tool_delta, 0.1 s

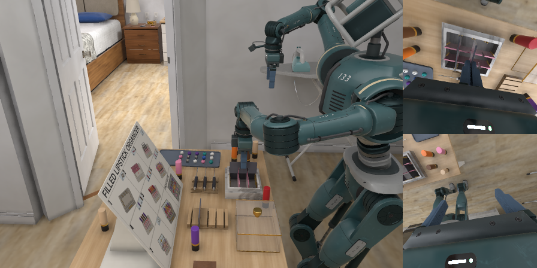R 284 431 1369, 0 100 0, 9 0 100, 110. L 144 641 1044, 1 100 0, -6 0 -100, 2. Base. Camera 736, -1 44 90, 100 1 0

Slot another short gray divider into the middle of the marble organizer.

R500500500 L500500504500502500498 B500500500
